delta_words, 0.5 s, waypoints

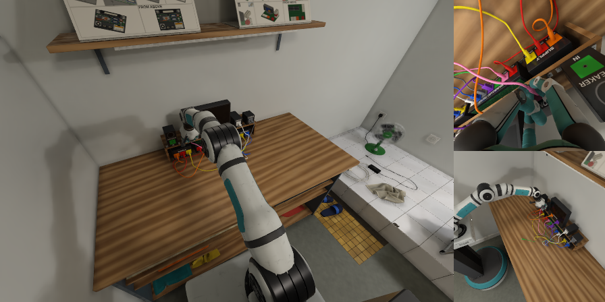R -223 683 828, -16 92 36, -37 -39 84, 27, tips 0 28 100, 10 0 147, 12 13 147, -11 15 148, -8 -1 146. Base. Camera 835, 0 68 73, 100 0 0

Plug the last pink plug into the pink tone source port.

R right 1 up 1 near 1 tipaway 0 open 12i511495500m506510501r497504499l485495500 B500500500
